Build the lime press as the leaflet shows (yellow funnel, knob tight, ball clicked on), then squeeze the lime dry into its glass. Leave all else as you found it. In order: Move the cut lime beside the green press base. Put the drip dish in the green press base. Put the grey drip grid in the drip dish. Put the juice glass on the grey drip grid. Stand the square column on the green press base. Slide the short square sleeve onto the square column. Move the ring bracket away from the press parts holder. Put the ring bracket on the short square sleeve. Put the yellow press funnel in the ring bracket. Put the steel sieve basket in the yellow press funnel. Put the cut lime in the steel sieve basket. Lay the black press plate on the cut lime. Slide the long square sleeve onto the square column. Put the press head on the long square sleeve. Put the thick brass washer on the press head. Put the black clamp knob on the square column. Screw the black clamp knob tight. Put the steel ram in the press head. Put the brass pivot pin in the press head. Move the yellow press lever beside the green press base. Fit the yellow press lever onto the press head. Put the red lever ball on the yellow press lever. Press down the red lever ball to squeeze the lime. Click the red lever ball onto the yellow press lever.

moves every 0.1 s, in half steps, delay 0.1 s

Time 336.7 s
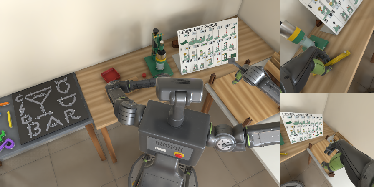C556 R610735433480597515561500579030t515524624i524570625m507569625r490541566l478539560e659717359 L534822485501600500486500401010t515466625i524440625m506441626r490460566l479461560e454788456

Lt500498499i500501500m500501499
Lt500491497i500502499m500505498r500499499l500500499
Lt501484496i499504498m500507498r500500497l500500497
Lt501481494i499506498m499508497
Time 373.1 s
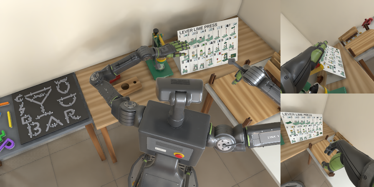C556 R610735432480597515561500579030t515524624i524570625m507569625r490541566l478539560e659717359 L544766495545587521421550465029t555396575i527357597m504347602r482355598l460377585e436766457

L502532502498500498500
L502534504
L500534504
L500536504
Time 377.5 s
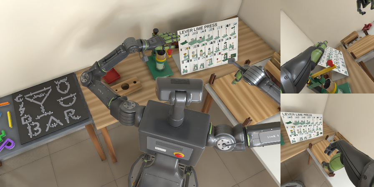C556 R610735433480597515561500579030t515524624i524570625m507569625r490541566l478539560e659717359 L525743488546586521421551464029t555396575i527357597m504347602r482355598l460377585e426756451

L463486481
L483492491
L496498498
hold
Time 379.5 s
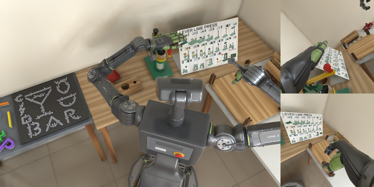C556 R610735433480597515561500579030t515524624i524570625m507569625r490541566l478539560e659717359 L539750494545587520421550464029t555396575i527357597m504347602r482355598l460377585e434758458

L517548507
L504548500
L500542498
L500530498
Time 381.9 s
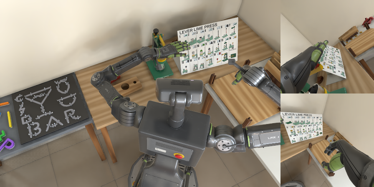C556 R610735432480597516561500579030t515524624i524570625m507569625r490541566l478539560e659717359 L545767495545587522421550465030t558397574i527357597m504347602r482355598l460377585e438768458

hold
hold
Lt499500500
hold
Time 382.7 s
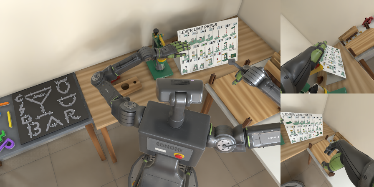C556 R610735432480597516561500579030t515524624i524570625m507569625r490541566l478539560e659717359 L545767495544587523421550465029t553396574i527357597m504347602r482355598l460377585e438768458

hold
hold
L500540506
Lt502500500
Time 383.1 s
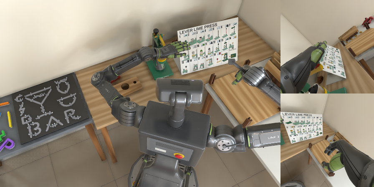C556 R610735432480597516561500579030t515524624i524570625m507569625r490541566l478539560e659717359 L545767495545587523421550465029t553396574i527357597m504347602r482355598l460377585e438768458

L500542506
Lt502500500
Lt500500501
Lt500500501
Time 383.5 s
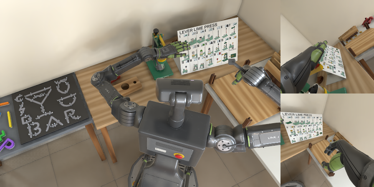C556 R610735432480597516561500579030t515524624i524570625m507569625r490541566l478539560e659717359 L545767495544587523421550465029t556396574i527357597m504347602r482355598l460377585e438768458

Lt500500501
Lt501500500
Lt499500500
hold
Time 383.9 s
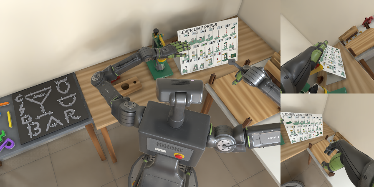C556 R610735432480597516561500579030t515524624i524570625m507569625r490541566l478539560e659717359 L545767495544587523421550465030t557397575i527357597m504347602r482355598l460377585e438768458

Lt499499500
hold
hold
Lt498499499
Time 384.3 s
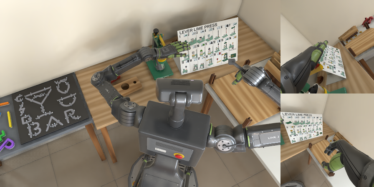C556 R610735432480597516561500579030t515524624i524570625m507569625r490541566l478539560e659717359 L545767495544587523420550465030t558397574i527357597m504347602r482355598l460377585e438768458

Lt495498500
hold
Lt494498500
Lt499500500
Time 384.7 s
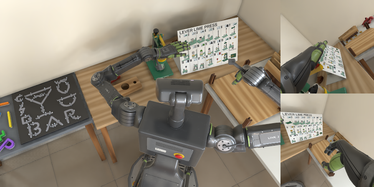C556 R610735432480597516561500579030t515524624i524570625m507569625r490541566l478539560e659717359 L545767495544587523420550465029t555396574i527357597m504347602r482355598l460377585e438768458

hold
Lt501500500
hold
Lt501500500
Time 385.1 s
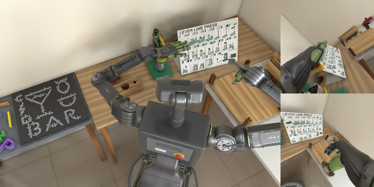C556 R610735432480597516561500579030t515524624i524570625m507569625r490541566l478539560e659717359 L545767495544587523420550465029t555396574i527357597m504347602r482355598l460377585e438768458

hold
Lt501500500
Lt499500500
hold
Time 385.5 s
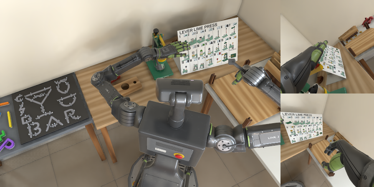C556 R610735432480597516561500579030t515524624i524570625m507569625r490541566l478539560e659717359 L545767495544587523420550465030t557397574i527357597m504347602r482355598l460377585e438768458

Lt497499500
Lt498499500
Lt497499500
hold
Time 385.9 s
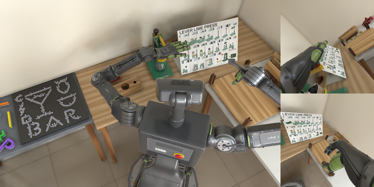C556 R610735432480597516561500579030t515524624i524570625m507569625r490541566l478539560e659717359 L545768495544587523420550465029t556396574i527357597m504347602r482355598l460377585e438768458

Lt499500500
Lt499500500
Lt501500500
hold
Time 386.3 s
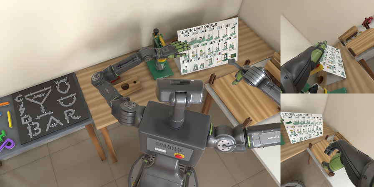C556 R610735432480597516561500579030t515524624i524570625m507569625r490541566l478539560e659717359 L545768495544587523420550465029t554396574i527357597m504347602r482355598l460377585e438768458

L500542506
L500544506
hold
L499544508t499500500
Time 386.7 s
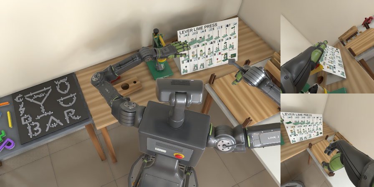C556 R610735432480597516561500579030t515524624i524570625m507569625r490541566l478539560e659717359 L545768495544587523420550465029t556396574i527357597m504347602r482355598l460377585e438768458

L499546508
hold
L501546508t499500500
Lt498500501
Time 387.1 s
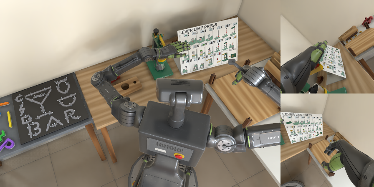C556 R610735432480597516561500579030t515524624i524570625m507569625r490541566l478539560e659717359 L545768495544587523420550466029t555396574i527357597m504347602r482355598l460377585e438768458

Lt500500501
Lt501500500
Lt499499500
Lt499500500
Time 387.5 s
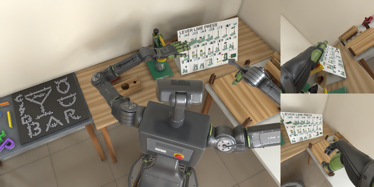C556 R610735432480597516561500579030t515524624i524570625m507569625r490541566l478539560e659717359 L545768495544587523420550466029t556396575i527357597m504347602r482355598l460377585e438768458

hold
Lt498499500
Lt499499499
hold
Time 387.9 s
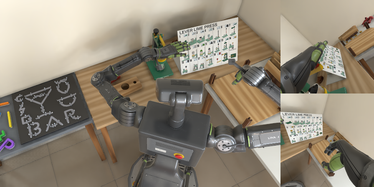C556 R610735432480597516561500579030t515524624i524570625m507569625r490541566l478539560e659717359 L545768495544587523420550466029t555396575i527357597m504347602r482355598l460377585e438768458

hold
hold
hold
hold
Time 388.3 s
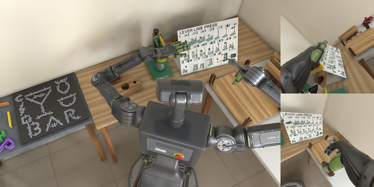C556 R610735432480597516561500579030t515524624i524570625m507569625r490541566l478539560e659717359 L545768495544587523420550466029t555396574i527357597m504347602r482355598l460377585e438768458

hold
hold
Lt500500501
hold
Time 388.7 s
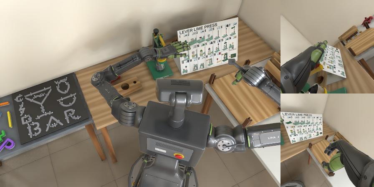C556 R610735432480597516561500579030t515524624i524570625m507569625r490541566l478539560e659717359 L545768495544587523420550466029t555396574i527357597m504347602r482355598l460377585e438768458

hold
Lt500501500
Lt499500500
hold
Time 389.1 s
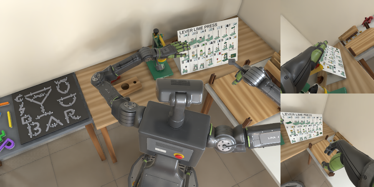C556 R610735432480597516561500579030t515524624i524570625m507569625r490541566l478539560e659717359 L545768495544587523420550466030t556397575i527357597m504347602r482355598l460377585e438768458

Lt499499500
hold
hold
L501548508t499500500
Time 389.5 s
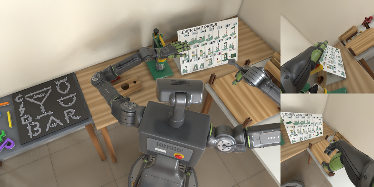C556 R610735432480597516561500579030t515524624i524570625m507569625r490541566l478539560e659717359 L545768495544587523420550466029t556396575i527357597m504347602r482355598l460377585e438768458

Lt500500499
Lt499499499
hold
L499550508t499499500
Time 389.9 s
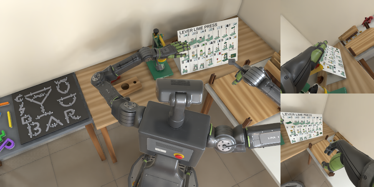C556 R610735432480597516561500579030t515524624i524570625m507569625r490541566l478539560e659717359 L545768495544587523420550466029t556396574i527357597m504347602r482355598l460377585e438768458

hold
Lt499500501
L501550508t498500501
hold
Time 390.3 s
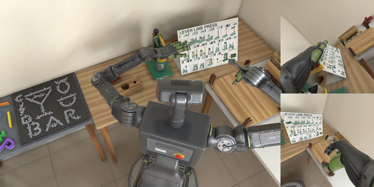C556 R610735432480597516561500579030t515524624i524570625m507569625r490541566l478539560e659717359 L545768495544587523420550466029t556396574i527357597m504347602r482355598l460377585e438768458

Lt499500500
Lt499500500
hold
Lt499499500
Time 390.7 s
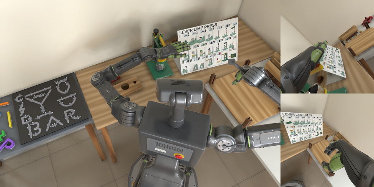C556 R610735432480597516561500579030t515524624i524570625m507569625r490541566l478539560e659717359 L545768495544587523420550466029t555396575i527357597m504347602r482355598l460377585e438768458

Lt501500500
Lt499499500
Lt499500500
Lt499500500
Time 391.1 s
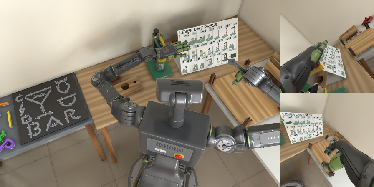C556 R610735432480597516561500579030t515524624i524570625m507569625r490541566l478539560e659717359 L545768495544587523420550466029t556396575i527357597m504347602r482355598l460377585e438768458

Lt497499500
Lt497498500
hold
Lt500500499
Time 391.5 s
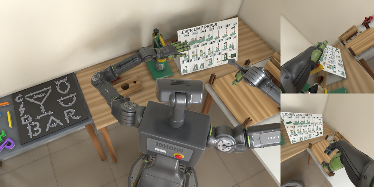C556 R610735432480597516561500579030t515524624i524570625m507569625r490541566l478539560e659717359 L545768495544587523420550466029t556396574i527357597m504347602r482355598l460377585e438768458

Lt498499500
Lt497499500
hold
hold
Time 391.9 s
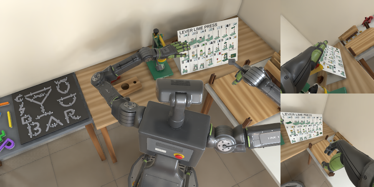C556 R610735432480597516561500579030t515524624i524570625m507569625r490541566l478539560e659717359 L545768495544587523420550465029t556396574i527357597m504347602r482355598l460377585e438768458

Lt498500500
Lt498500500
Lt497500500
Lt499500500
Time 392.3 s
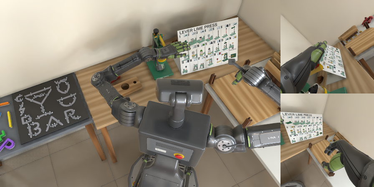C556 R610735432480597516561500579030t515524624i524570625m507569625r490541566l478539560e659717359 L545768495544587523420550466029t553396574i527357597m504347602r482355598l460377585e438768458

Lt501500500
hold
hold
hold
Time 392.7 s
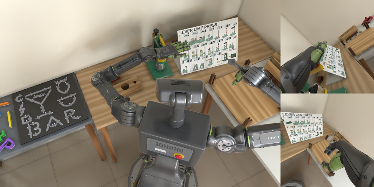C556 R610735432480597516561500579030t515524624i524570625m507569625r490541566l478539560e659717359 L545768495544587523420550466029t554396574i527357597m504347602r482355598l460377585e438768458

L501552508
hold
hold
Lt501500500
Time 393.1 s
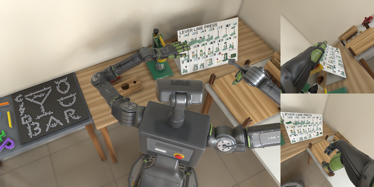C556 R610735432480597516561500579030t515524624i524570625m507569625r490541566l478539560e659717359 L545768495544587523420550466029t554396574i527357597m504347602r482355598l460377585e438768458

L501554508
hold
Lt500500501
hold
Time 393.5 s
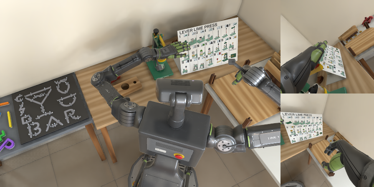C556 R610735432480597516561500579030t515524624i524570625m507569625r490541566l478539560e659717359 L545768495544587523420550466029t555396574i527357597m504347602r482355598l460377585e438768458

Lt500500501
Lt500500499
Lt499499500
Lt497499500
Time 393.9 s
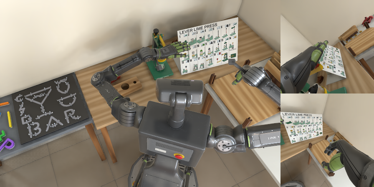C556 R610735432480597516561500579030t515524624i524570625m507569625r490541566l478539560e659717359 L545768495544587523420550466030t558397574i527357597m504347602r482355598l460377585e438768458

Lt495498500
Lt499500500
Lt501500500
hold
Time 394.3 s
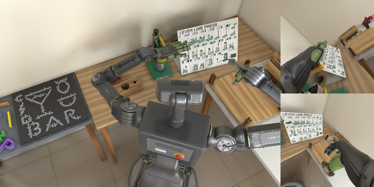C556 R610735432480597516561500579030t515524624i524570625m507569625r490541566l478539560e659717359 L545768495544587523420549466029t554396575i527357597m504347602r482355598l460377585e438768458

hold
hold
Lt500500499
hold
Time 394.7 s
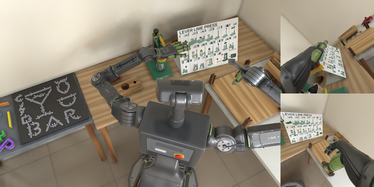C556 R610735432480597516561500579030t515524624i524570625m507569625r490541566l478539560e659717359 L545768495544587523420550466029t557396575i527357597m504347602r482355598l460377585e438768458

Lt499500500
hold
Lt501500500
hold
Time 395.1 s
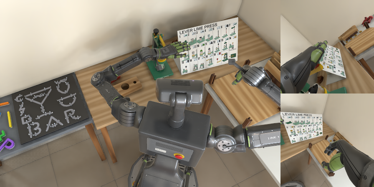C556 R610735432480597516561500579030t515524624i524570625m507569625r490541566l478539560e659717359 L545768495544587523420549466029t556396574i527357597m504347602r482355598l460377585e438768458

Lt499499500
hold
hold
L499542508t499500500
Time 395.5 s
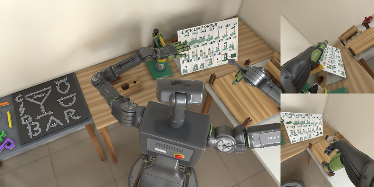C556 R610735432480597516561500579030t515524624i524570625m507569625r490541566l478539560e659717359 L545768495544587523420550466029t557396574i527357597m504347602r482355598l460377585e438768458

L496532506
L496522506t498500501
L494514504
L494504502t498499501
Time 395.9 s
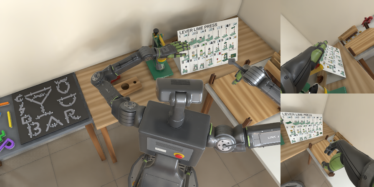C556 R610735432480597515561500579030t515524624i524570625m507569625r490541566l478539560e659717359 L545767495544587522420549465029t555396574i527357597m504347602r482355598l460377585e438767458

L494496502
L494488500t499499500
L494478500t497499500
L494464500t496498500
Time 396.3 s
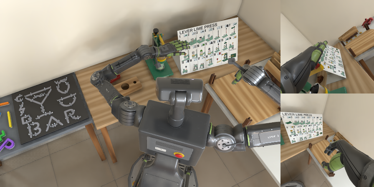C556 R610735433480597515561500579030t515524624i524570625m507569625r490541566l478539560e659717359 L544765495545587521421549464029t555396575i527357597m504347602r482355598l460377585e437767458

L494450496t501500499e503476508
L487436491e501466508
L473426486t503501500e488460501
L446436474t501500500e463466481
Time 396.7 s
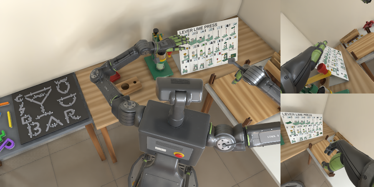C556 R610735433480597515561500579030t515524624i524570625m507569625r490541566l478539560e659717359 L542753495545587521421550464029t555396574i527357597m504347602r482355598l460377585e437762459

L423456463e443478460
L415468460t501500500e432480445
L419472462e438480442
L440478470
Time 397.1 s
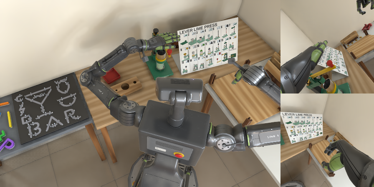C556 R610735433480597515561500579030t515524624i524570625m507569625r490541566l478539560e659717359 L526743488546586521422551464029t556396574i527357597m504347602r482355598l460377585e426756451

L463488481
L483494491t498499500
L496498498
hold
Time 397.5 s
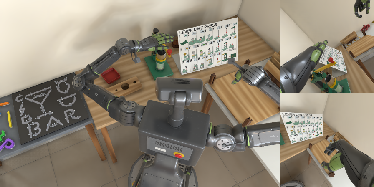C556 R610735433480597515561500579030t515524624i524570625m507569625r490541566l478539560e659717359 L518741484546586521421550464029t556396574i527357597m504347602r482355598l460377585e419753444

Lt500501500
Lt501501500
Lt501500500
hold
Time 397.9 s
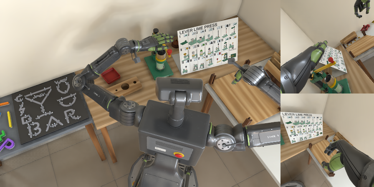C556 R610735433480597515561500579030t515524624i524570625m507569625r490541566l478539560e659717359 L518741484546586520421550464029t556396574i527357597m504347602r482355598l460377585e419753444

Lt499500500
hold
hold
hold
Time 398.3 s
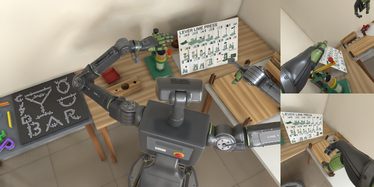C556 R610735433480597515561500579030t515524624i524570625m507569625r490541566l478539560e659717359 L518741484546586520421550464029t555396574i527357597m504347602r482355598l460377585e419753444

hold
hold
Lt500499500
hold
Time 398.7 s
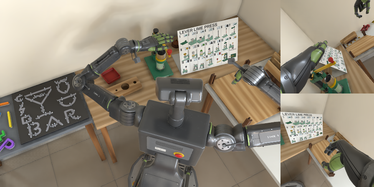C556 R610735433480597515561500579030t515524624i524570625m507569625r490541566l478539560e659717359 L518741484546586520421550464029t555396574i527357597m504347602r482355598l460377585e419753444

hold
hold
Lt501501500
hold
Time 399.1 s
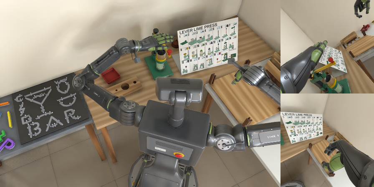C556 R610735433480597515561500579030t515524624i524570625m507569625r490541566l478539560e659717359 L518741484546586520421550464029t555396574i527357597m504347602r482355598l460377585e419753444

Lt500500501
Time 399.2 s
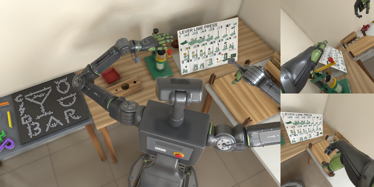C556 R610735433480597515561500579030t515524624i524570625m507569625r490541566l478539560e659717359 L518741484546586520421550464029t556396574i527357597m504347602r482355598l460377585e419753444

done
